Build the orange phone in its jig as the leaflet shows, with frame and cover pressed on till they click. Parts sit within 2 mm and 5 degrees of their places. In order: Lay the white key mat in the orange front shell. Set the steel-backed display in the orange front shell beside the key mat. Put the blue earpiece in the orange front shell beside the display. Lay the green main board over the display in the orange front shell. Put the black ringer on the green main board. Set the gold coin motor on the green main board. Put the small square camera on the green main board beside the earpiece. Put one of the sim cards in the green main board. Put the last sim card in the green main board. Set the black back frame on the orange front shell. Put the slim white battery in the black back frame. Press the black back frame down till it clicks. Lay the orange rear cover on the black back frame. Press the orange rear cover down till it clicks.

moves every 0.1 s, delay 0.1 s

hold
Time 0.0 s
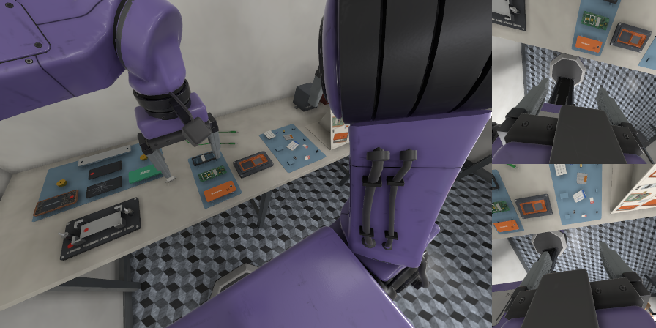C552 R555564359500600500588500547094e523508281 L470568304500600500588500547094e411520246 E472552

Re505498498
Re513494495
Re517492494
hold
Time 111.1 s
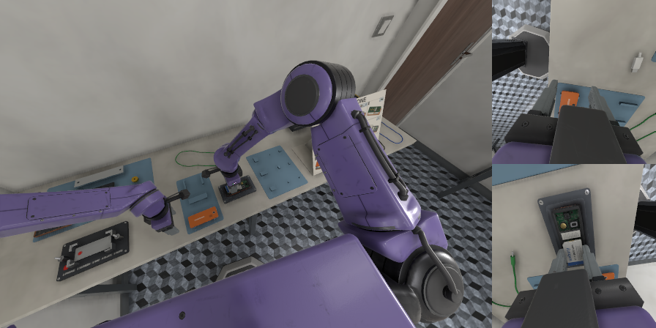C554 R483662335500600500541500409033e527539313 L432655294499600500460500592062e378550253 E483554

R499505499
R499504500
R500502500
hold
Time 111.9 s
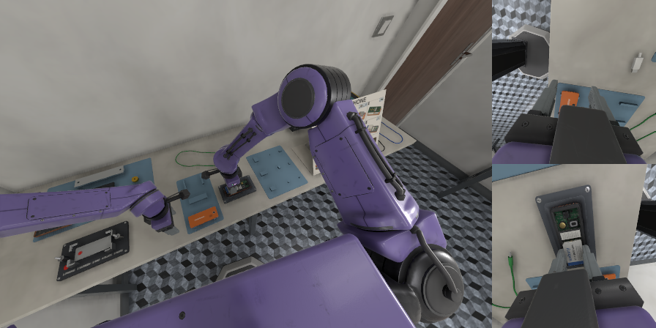C554 R482664334499600500541500409043e526540313 L432655294499600500460500592062e378550253 E483554

R501493500
R501490499500500499513
R500490500
R500493500
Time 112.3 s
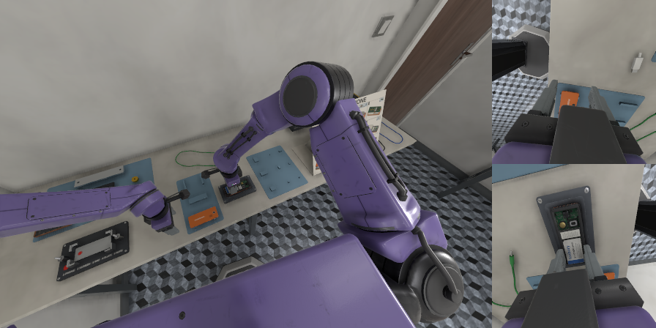C554 R482661334500600500540500409051e526538312 L432655294499600500460500592062e378550253 E483554

hold
R500499500
hold
hold
hold
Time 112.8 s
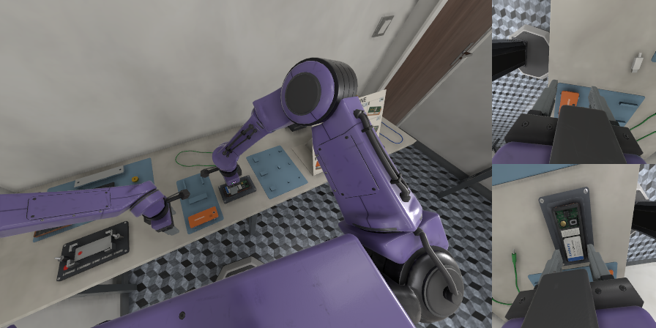C554 R482660334500600500541500409050e527537312 L432655294499600500460500592062e378550253 E483554

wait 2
R489501495500500500480
R479502490500500500464
R473502487
R475502489e486507496
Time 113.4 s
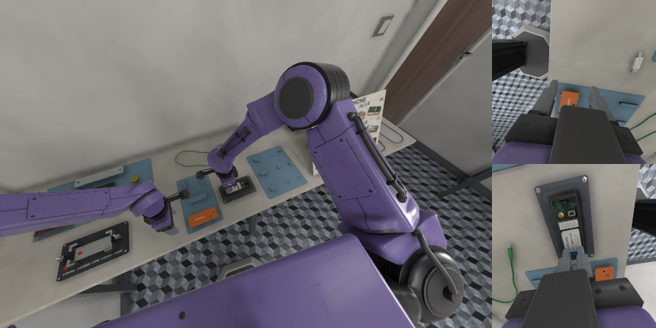C554 R476661332501600500541500409014e522539310 L432655294499600500460500592062e378550253 E483554

R484505493
R494508498 L501500500
R500508500
R501505500
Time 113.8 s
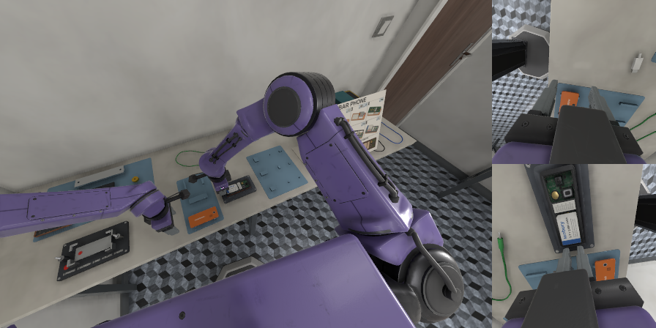C554 R472663330501600500540500409014e519541310 L432655294499600500460500592062e378550253 E483554

R501502500
R502501501
R504500502
R504499502
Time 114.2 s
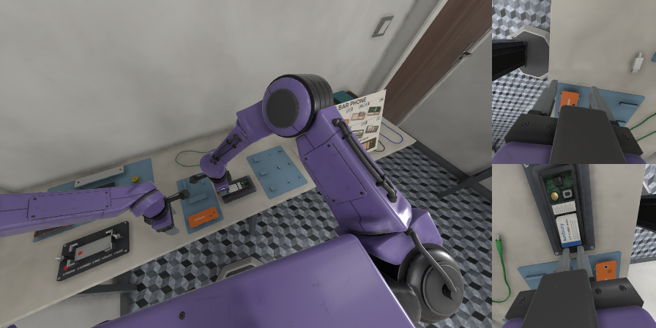C554 R473664330501600500541500409014e520542311 L432655294500600500460500592062e378550254 E483554

R503496501
R502493501500500500520
R507492503
R514493506500500500531
